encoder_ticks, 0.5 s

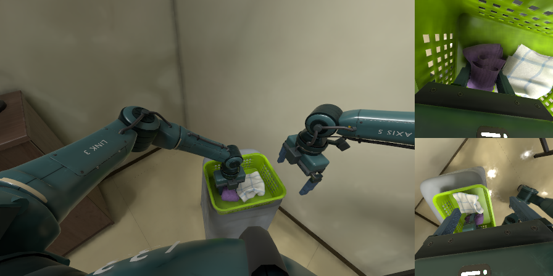R joints 100 35 -116 98 -84 69 122, 468 -157 722, 0 0 -100, -88 -47 0, 110. L joints 76 7 -120 68 89 -55 -87, 470 31 537, 0 -2 -100, 47 -88 1, 50. Torso joints 223. Base. Camera 109 21 1156, 71 19 -68, 26 -97 0
3187,2444,727,3164,1093,2831,3439,110,2915,2129,681,2821,3059,1424,1055,50,223,0,0,2048

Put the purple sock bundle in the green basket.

3187,2444,727,3164,1093,2831,3439,110,2947,2150,692,2869,3062,1401,1071,55,223,0,0,2048
